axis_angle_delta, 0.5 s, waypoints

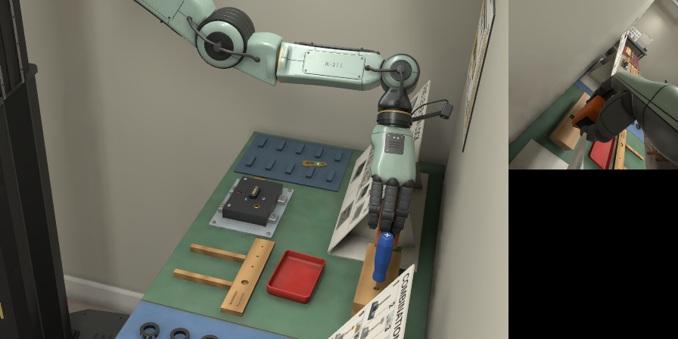R 769 -185 187, 0 -1 -100, -3 -100 1, 58, tips 20 17 149, 27 95 150, 5 95 150, -16 95 145. Base. Camera 631 -1249 899, -10 85 -52, 99 14 4

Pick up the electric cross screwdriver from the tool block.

position: 0.0 0.0 0.0; gripper: 4.3; thumb: 0.0 0.7 0.0; index: 0.0 -0.9 0.0; middle: 0.0 -0.8 0.0; ring: 0.0 -0.8 0.0
base: 0.0 0.0 0.0
